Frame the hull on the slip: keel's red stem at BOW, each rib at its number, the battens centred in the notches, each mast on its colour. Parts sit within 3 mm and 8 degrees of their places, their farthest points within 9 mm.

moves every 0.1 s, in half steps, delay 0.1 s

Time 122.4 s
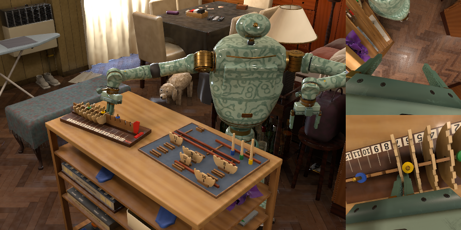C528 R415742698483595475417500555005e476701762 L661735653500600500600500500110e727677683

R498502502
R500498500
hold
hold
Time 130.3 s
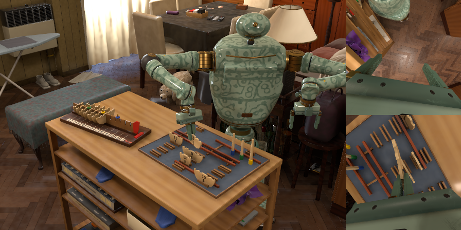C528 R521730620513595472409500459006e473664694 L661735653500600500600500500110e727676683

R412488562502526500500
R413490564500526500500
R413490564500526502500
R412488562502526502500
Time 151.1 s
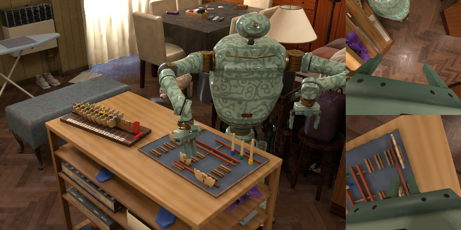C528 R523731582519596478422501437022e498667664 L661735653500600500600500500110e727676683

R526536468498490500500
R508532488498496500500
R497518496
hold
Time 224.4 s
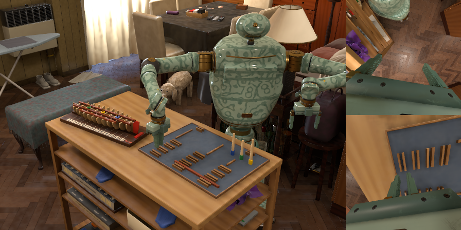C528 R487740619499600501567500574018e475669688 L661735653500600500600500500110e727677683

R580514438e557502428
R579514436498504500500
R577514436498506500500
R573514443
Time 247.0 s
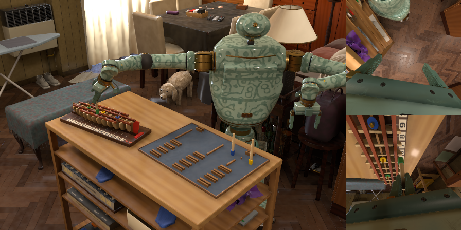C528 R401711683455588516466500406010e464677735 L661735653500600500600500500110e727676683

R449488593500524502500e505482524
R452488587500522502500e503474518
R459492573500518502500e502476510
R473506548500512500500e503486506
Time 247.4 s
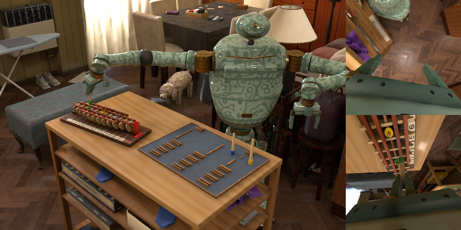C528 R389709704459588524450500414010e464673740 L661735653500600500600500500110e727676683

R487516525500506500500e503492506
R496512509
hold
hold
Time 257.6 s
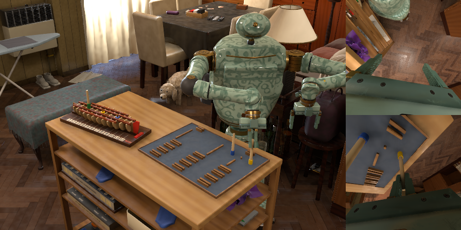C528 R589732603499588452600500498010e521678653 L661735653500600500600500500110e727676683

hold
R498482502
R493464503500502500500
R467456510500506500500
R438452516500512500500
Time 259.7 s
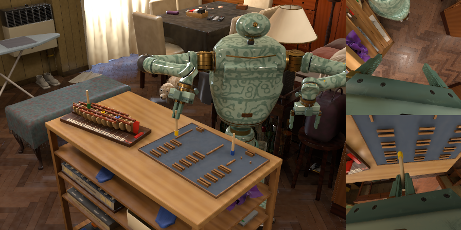C528 R501710634472588461581500441010e467669705 L661735653500600500600500500110e727676683

R401486548500520500500
R402486550500518500500
R402484552500518502500
R404484553500520502500
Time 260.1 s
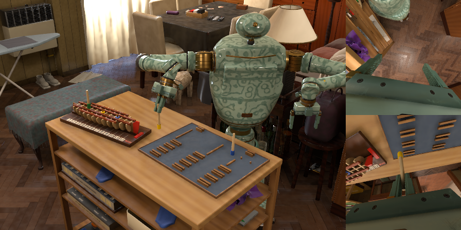C528 R480707645467588465572499431010e464674723 L661735653500600500600500500110e727676683

R404484553500520502500
R405484555500520502500
R407484557502522500500e507502556 Le500502500
R407484559502522500500e509490557
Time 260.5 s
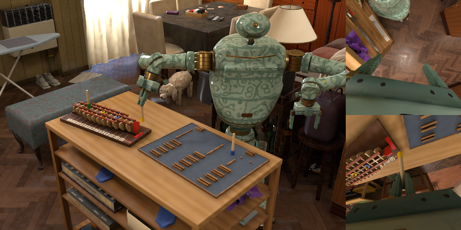C528 R460703657463588470561499421010e464678738 L661735653500600500600500500110e727676683

R409484558500520502500e511482557
R408482561500522502500e513474555
R411482564500522502500e515464548
R413480564500522502500e517458546
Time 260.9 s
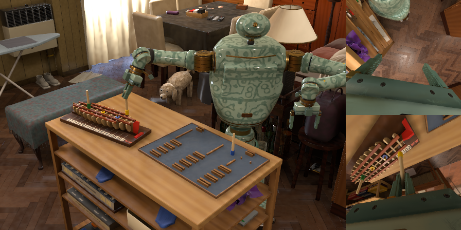C528 R440700670459588477547500412010e466675750 L661736653500600500600500500110e727676683

R413480566500522502500e515458538
R415482567500522500500e516456531
R415484565500522500500e517454523
R418488563500520502500e515458515
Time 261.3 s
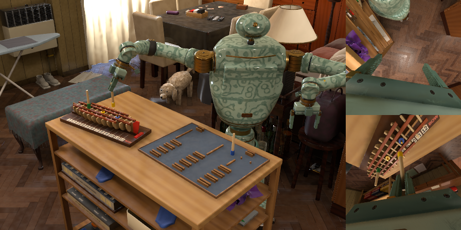C528 R421696685455588485532500405010e470665758 L661735653500600500600500500110e727676683

R431508552498518502500e508480511
R447534541498514502500
R468542525500508502500
R489536508
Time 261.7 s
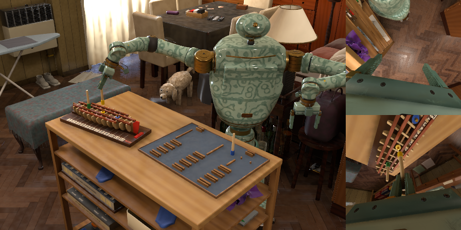C528 R407700695453588490520500402010e472661761 L661735653500600500600500500110e727676683

R500520502
hold
hold
hold
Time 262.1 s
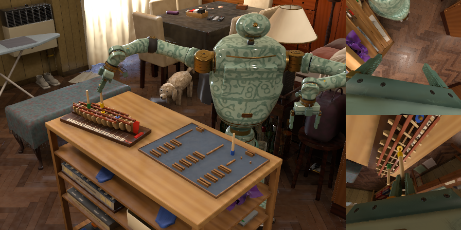C528 R406704696453588490520500402010e472662761 L661735653500600500600500500110e727676683

hold
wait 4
R502510500500500498500
R502518500
R500518500
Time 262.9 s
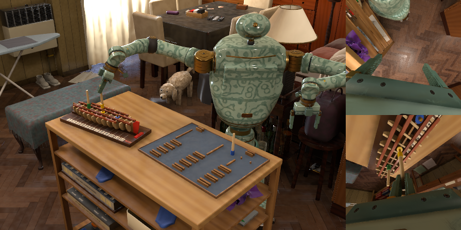C528 R406705695453588490520500402010e472662761 L661735653500600500600500500110e727676683

R500514500
R500508500
hold
hold
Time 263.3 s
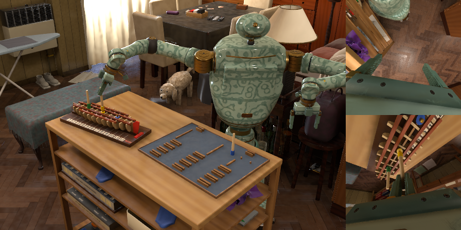C528 R406708695453588490520500402010e472663761 L661735653500600500600500500110e727676683

hold
R500508502
R500516502
R500520500
R500520500e498512500
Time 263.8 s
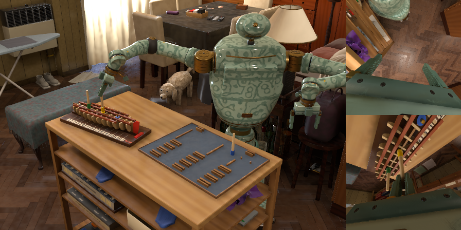C528 R406710695453588490520500402010e472663762 L661735653500600500600500500110e727676683

hold
hold
hold
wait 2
R498504500500500498521
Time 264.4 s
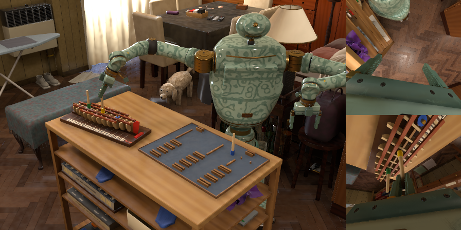C528 R406711695453588490520500402010e472665762 L661736653500600500600500500110e727676683

R498502500
R498498500
hold
hold
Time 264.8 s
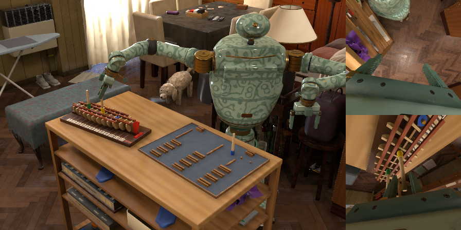C528 R406711695454588490520499402031e472665762 L661735653500600500600500500110e727676683

hold
R500500500
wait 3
Re498510498
Re496526499
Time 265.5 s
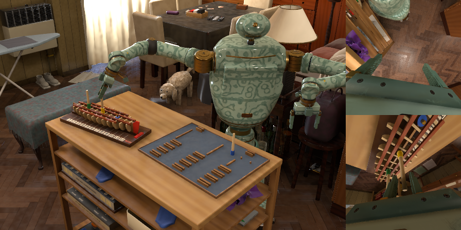C528 R406711695454588490520499402031e472665762 L661735653500600500600500500110e727676683

Re496538499
Re495540497
Re495538493
Re497536494
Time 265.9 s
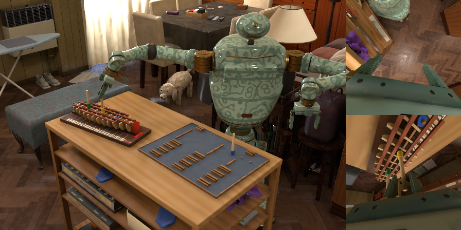C528 R406711695454588490520499402031e471672762 L661735653500600500600500500110e727676683

hold
Re500514498
R500500502
hold
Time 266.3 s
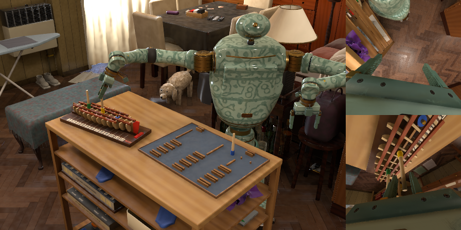C528 R406711695454588490520499402031e470677761 L661735653500600500600500500110e727676683

hold
R500482500e500482500
R502462500e500466500
R510438498e499450496
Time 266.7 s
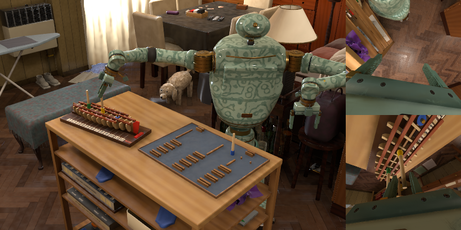C528 R406708695453588490520499402031e470676761 L661735653500600500600500500110e727676683

R519424492e500436492
R547436479501502496500e505434493
R575458467501504494500e510438498
R590486462501504494500e505464495
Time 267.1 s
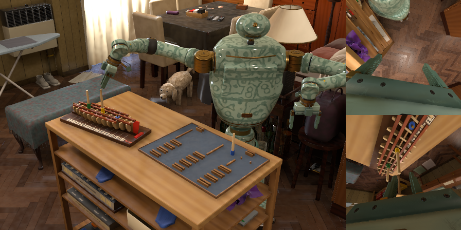C528 R414695692455589491519499402031e471664760 L661735653500600500600500500110e727676683

R596510459501504494500
R598520459501504494500
R598522459500502492500
R598520459500502492500e486510470
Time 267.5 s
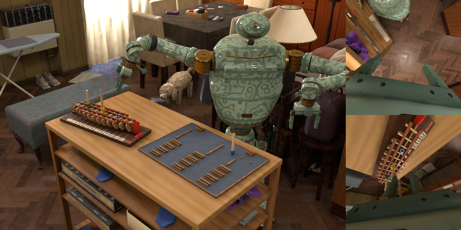C528 R435696683459591493516500401031e471658758 L661735653500600500600500500110e727676683

R600520458500504492500e482516461
R598520459500504492500e483514452
R598522459500504492500e483514442
R600522458500504492500e481522434
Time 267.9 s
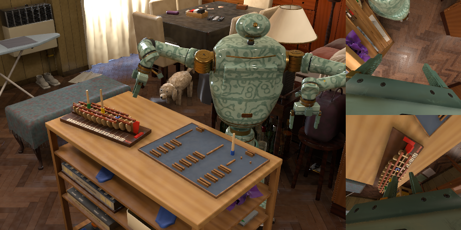C528 R456701674463593495513500401031e468660749 L661736653500600500600500500110e727676683

R600520458500504492500e482532426
R598520459498504492500e487542413
R598520459500504492500
R590518460501502494500
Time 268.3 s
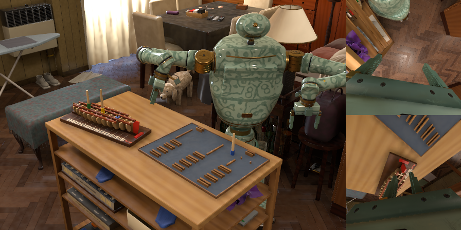C528 R478705664468595496510499400031e464667733 L661735653500600500600500500110e727676683

R585518463500502492500e506556407
R587518465500504492500e517534409
R594516461501504494500
R596516459501504494500
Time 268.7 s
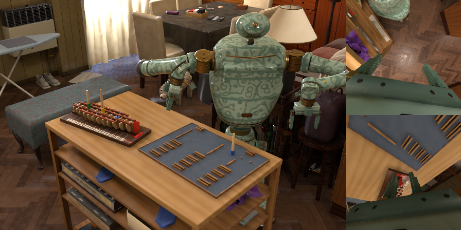C528 R498709656473596497507499400031e465678711 L661735653500600500600500500110e726676683

R596518459500502492500e536502412
R596520459500502492500e544502412
R598518461500504492500e549504415
R600518460500504492500e554502420
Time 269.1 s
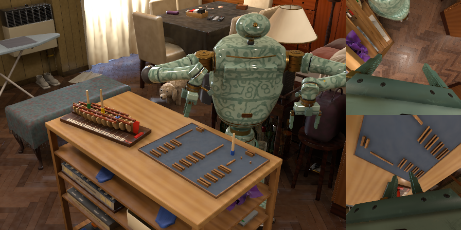C528 R519714646477597499505500400031e473679690 L661735653500600500600500500110e727676683

R600520458500504492503e557500426
R598520459500504490500e564500431
R598520459498504490500e564498439
R598520459498504492500e568494442
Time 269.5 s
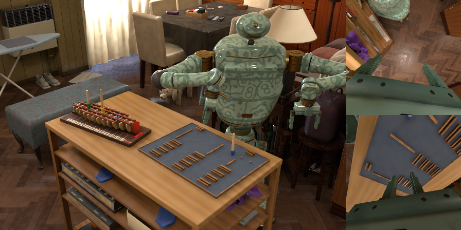C528 R541718637482598500502500400034e487678673 L661735653500600500600500500110e727676683

R600520458500502492500e573492445
R594518461500502490500e570498454
R585516465500504490500
R568514471
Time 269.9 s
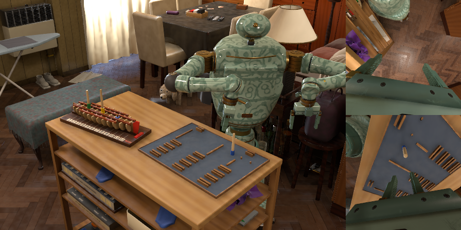C528 R562722628487599500499500400034e502676661 L661736653500600500600500500110e727677683

R547510481499502494500
R526506489
R509502496
hold
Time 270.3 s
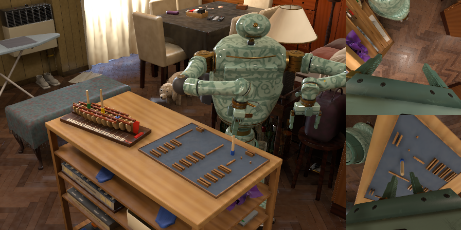C528 R571724624489599501498500400034e512678656 L661735653500600500600500500110e727676683

hold
hold
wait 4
R501514504500500500497
R501528504
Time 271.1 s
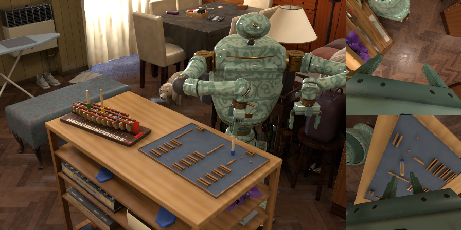C528 R571724624490599500498500400034e512678656 L661735653500600500600500500110e727677683

R499538504500500500497
R498544502500500498497
R500540502
R500530502500500500500
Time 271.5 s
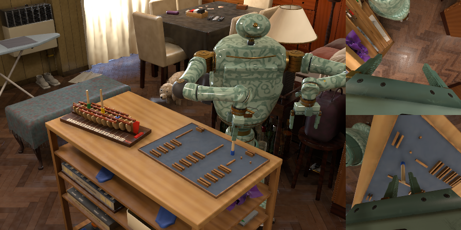C528 R571733625490600501498500400028e511683657 L661735653500600500600500500110e727677683

R500516502
hold
hold
R500498500500500500472
hold
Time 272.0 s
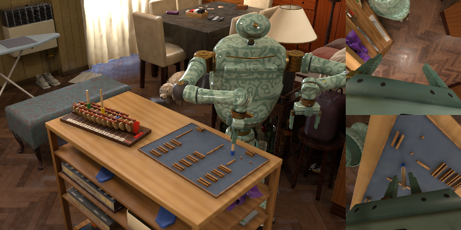C528 R571736625490600501498501400028e511686657 L661735653500600500600500500110e727677683

hold
hold
hold
hold
R498482502
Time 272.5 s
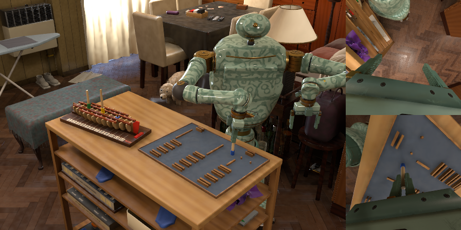C528 R571736625490600501498501400010e512686657 L661735653500600500600500500110e727677683

R493466503
R474452511500502500500
R453448519500506500500e457476519
R428460530500508500500e437486533
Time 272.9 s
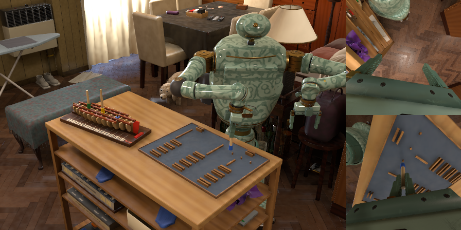C528 R567728626490600500497500400010e509682658 L661736653500600500600500500110e727677683

R411476536502510500500
R404484539502512500500
R406486539500512502500
R406484539500510502500
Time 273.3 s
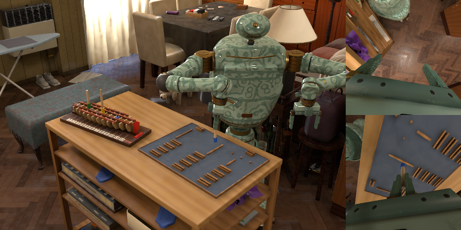C528 R548723634491600501489500401010e493679667 L661735653500600500600500500110e727676683

R404484539502510502500
R402484539502512502500
R402484539500512500500
R404486541500512500500
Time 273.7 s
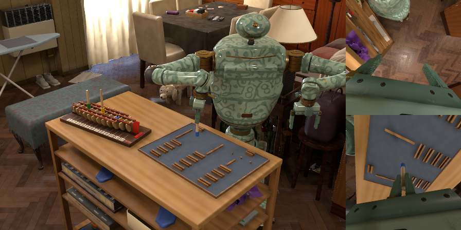C528 R527719642491600502481500402010e478676683 L661736653500600500600500500110e727676683

R404486539502512502500
R404484539502510502500
R404484539500510502500
R404484539500512502500
